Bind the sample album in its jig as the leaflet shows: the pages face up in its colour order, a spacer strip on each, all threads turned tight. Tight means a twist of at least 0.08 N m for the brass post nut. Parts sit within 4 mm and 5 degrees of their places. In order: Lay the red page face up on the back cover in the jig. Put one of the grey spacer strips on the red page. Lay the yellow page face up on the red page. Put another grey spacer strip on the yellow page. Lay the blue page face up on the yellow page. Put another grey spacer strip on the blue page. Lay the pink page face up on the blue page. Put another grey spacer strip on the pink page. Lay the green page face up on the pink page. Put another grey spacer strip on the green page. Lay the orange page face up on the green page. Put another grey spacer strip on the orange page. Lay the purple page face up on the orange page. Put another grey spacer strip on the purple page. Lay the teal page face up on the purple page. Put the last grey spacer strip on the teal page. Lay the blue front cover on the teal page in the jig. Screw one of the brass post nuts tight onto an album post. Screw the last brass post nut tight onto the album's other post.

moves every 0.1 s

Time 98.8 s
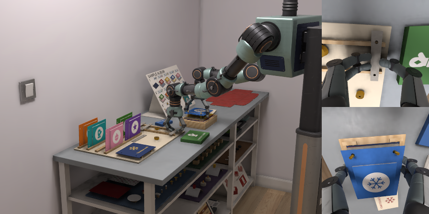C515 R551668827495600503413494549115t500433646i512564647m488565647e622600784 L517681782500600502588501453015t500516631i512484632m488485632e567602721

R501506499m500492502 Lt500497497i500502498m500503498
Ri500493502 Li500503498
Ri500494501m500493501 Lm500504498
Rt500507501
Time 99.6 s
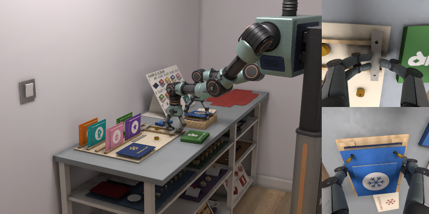C515 R550670827495600504413494549118t500431645i512565647m488565647e621599784 L517679782501600502588501453014t500516630i512485631m488485631e567603721

R502496500t500497500i500503500m500503500 L501472499500501500500
R503489501t500496500i500504500m500504500 L500473500500507500500
R504481502t500490497i500512497m500512497 L500480501500514500500
R507475506t500491497i500511497m500511497 L500486501499517500500
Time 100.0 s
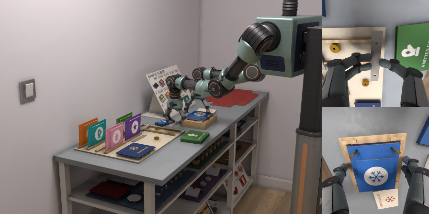C515 R551667827495600504413494549126t500427645i512569646m488570646e622600783 L517670782501600502585501447014t500516630i512485631m488485631e569604721

R510473509 L500490501499518500500
R510477509i500504499 L500492501500519500500
R508483507i500502499 L501492501500519500500
L500491500500518501500
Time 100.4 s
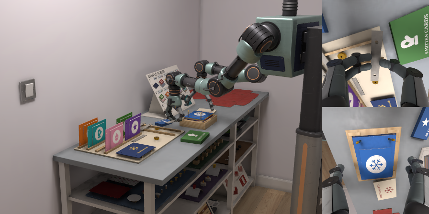C515 R554657831495600504413494549126t500419642i512580644m488579644e624602784 L517666783501600501565500424014t500516630i512485631m488485631e568603722

R502496501 L500491500500518501500
L500492500500518500500
L500492501500519500500
L500492501500519500500
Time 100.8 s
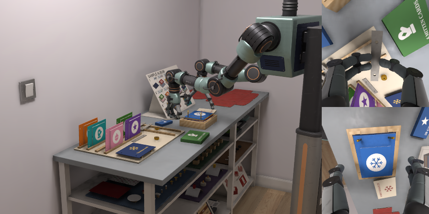C515 R555657831495600504413494549126t500419642i512580643m488579644e624602784 L517663784501600501543500410014t500516630i512485631m488485631e568602722

L501492501500518500500
L501492501500517501500
L500492501500516501500
L500494500500512500500
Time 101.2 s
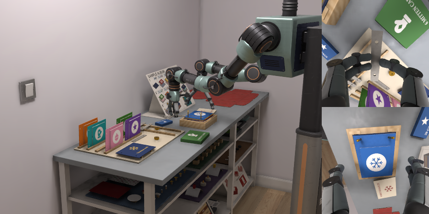C515 R555657832495600504413494549126t500419642i512580643m488579644e624602784 L516660784500600501519501402014t500516630i512485631m488485631e568602723

L500495500500509500500
hold
hold
hold
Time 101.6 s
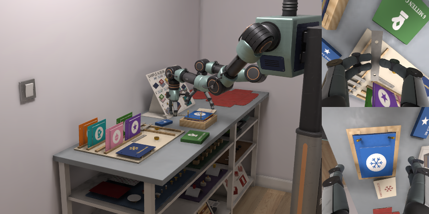C515 R555657832495600504413494549126t500419642i512580643m488579644e624602784 L516659785501600501511501401014t500516630i512485631m488485631e568601723

B499496496
B497484484
B493468468
L506497503499500501500 B490455455
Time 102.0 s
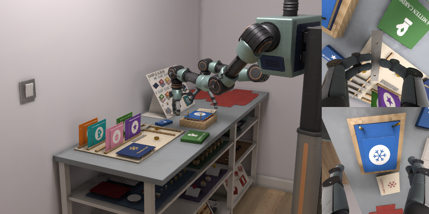C515 R560657835496600505414494551126t500419642i512580643m488579644e633602789 L520659790501600501508501400014t500516630i512485631m488485631e574601731

R509499505500500501500 B489450450
R506499502 L506497502 B490452452
B492463462
B496479478
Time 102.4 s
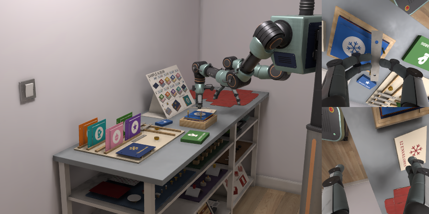C515 R602657862495600505423493563126t500419642i512580643m488579644e660602801 L556658823500600500493500400014t500516630i512485631m488485631e595601752

hold
hold
hold
hold
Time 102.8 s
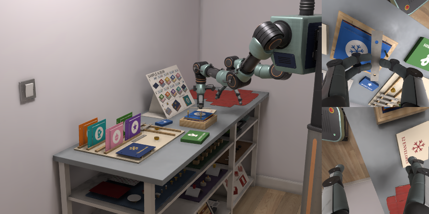C515 R602657861496600506423494564126t500419642i512580643m488579644e661602802 L555659822501600500492500400014t500516630i512485631m488485631e595601753

hold
hold
hold
hold
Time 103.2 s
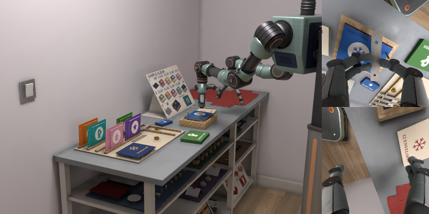C515 R604657862496600506424493564126t500419642i512580643m488579644e662602802 L557659823500600500492500400014t500516630i512485631m488485631e596601753

hold
hold
L501498499500503500500
L502497500500507500500
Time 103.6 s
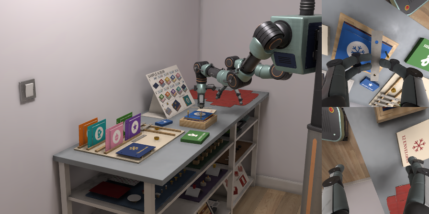C515 R603657862496600506423494564126t500419642i512580643m488579644e662602802 L556659823500600500492500400014t500516630i512485631m488485631e596601753

L501496500500511500500
L500495500500513500500
L500495499500515501500
L500495500500516501500
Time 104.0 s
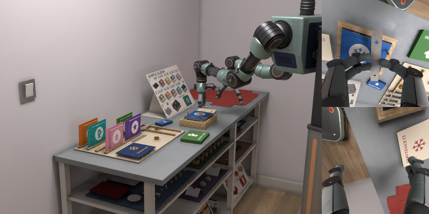C515 R603657862496600506424494564126t500419642i512580643m488579644e662602802 L556657823500600500473500404014t500516630i512485631m488485631e596601754

L501495500500515500500
L501495500500513500500
L500496500500510500500
L500497500500507500500
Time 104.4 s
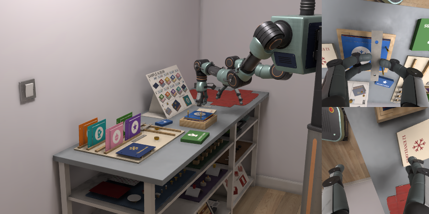C515 R603657862496600506424493564126t500419642i512580643m488579644e662602802 L556656824500600500456500410014t500516630i512485631m488485631e596600754

L500498499500504500500
hold
hold
hold
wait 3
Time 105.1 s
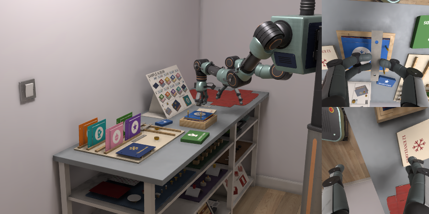C515 R603657862496600506424493564126t500419642i512580643m488579644e662602802 L556656824500600500452500412014t500516630i512485631m488485631e596600754

L491502495
L482506490
L478508488
L481508490
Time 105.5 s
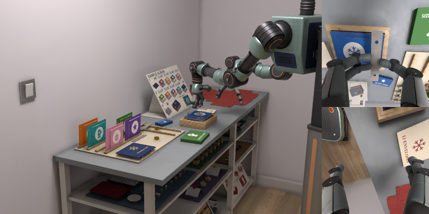C515 R603657862496600506424493564126t500419642i512580643m488579644e662602802 L550658821500600500452500412014t500516630i512485631m488485631e591600753

L488508494
L497509497
L501509499
L501509499500500500500
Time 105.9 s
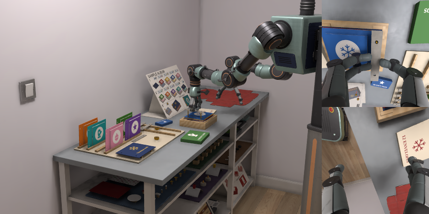C515 R603657862496600506424493564126t500419642i512580643m488579644e662602802 L547663820500600500452500412014t500516630i512485631m488485631e589600752

L501505499
hold
L501499499
hold
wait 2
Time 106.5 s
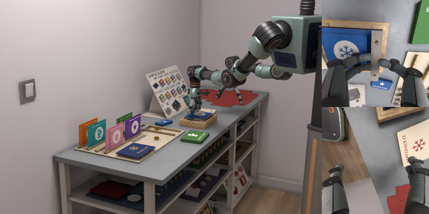C515 R603657862496600506424494564126t500419642i512580643m488579644e662602802 L547664820500600500453500412014t500516630i512485631m488485631e589600752

L501507499
L500515499
L500519498
L501517499
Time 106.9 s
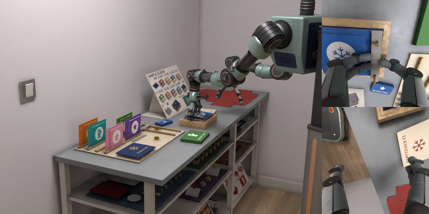C515 R603657862496600506424493564126t500419642i512580643m488579644e662602802 L547669820500600499452500412014t500516630i512485631m488485631e588599752

L502510499
hold
hold
hold
hold
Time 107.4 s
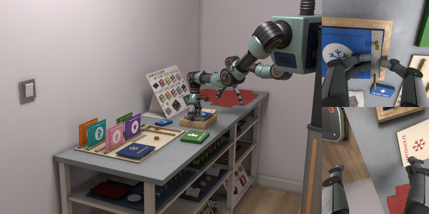C515 R603657862496600506424494564126t500419642i512580643m488579644e662602802 L547672820500600500453500412014t500516630i512485631m488485631e587599753

hold
hold
L502499499
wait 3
L501498499t500497498m500502499
L501497499t500499500i500501500m500501500
Lt500501500i500499500m500499500
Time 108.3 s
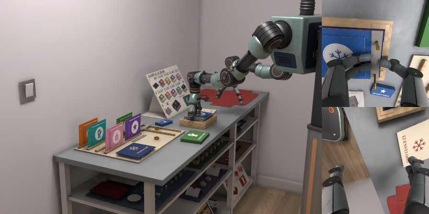C515 R603657862496600506424494564126t500419642i512580643m488579644e662602802 L547672820500600500453500412014t500516630i512485631m488485631e588599753

L501495499t500502500i500498500m500498500
L501489498t500504500i500496500m500496500
L501480498t500504500i500495500m500495500
L500468498
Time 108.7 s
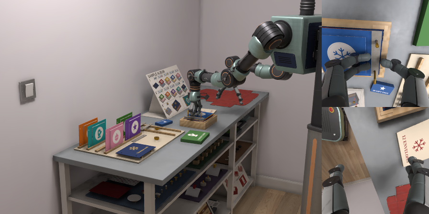C515 R603657862496600506424494564126t500419642i512580643m488579644e662602802 L547669820500600500453500412019t500519630i512483631m488483631e588600752

L498459497500498500500m500498500
L490468489500491500500
L482484481500484500500
L477494477500481500500
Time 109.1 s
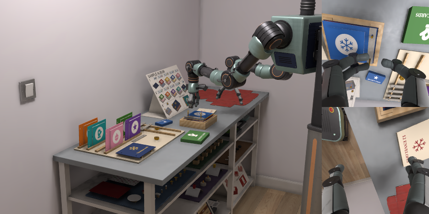C515 R603657862496600506424493564126t500419642i512580643m488579644e662602802 L543656816500600500463500407024t500521630i512480631m488480631e587602749

L477495478500481500500
L478495479500481500500
L478495478500480500500
L478495477500480500500
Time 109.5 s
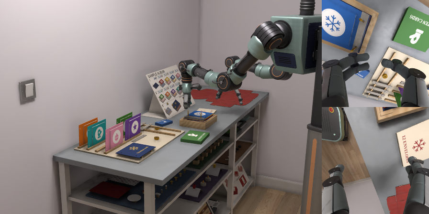C515 R603657862496600506424494564126t500419642i512580643m488579644e662602802 L533655807500600500490500400024t500521630i512480631m488480631e581603744

L478495477501480500500
L477495478501481500500
L478495478500481500500
L478495479500481501500
